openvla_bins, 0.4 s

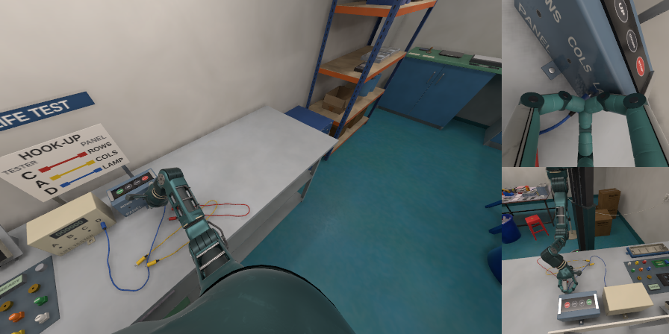R -414 119 754, -49 9 87, 39 -87 31, 0, tips 0 -9 135, 5 3 134, -8 4 135. Base. Camera 682, 0 -68 -74

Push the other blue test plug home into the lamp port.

137 132 118 128 128 128 10 128 120 130 135 133 131 120 132 130 128 128 128
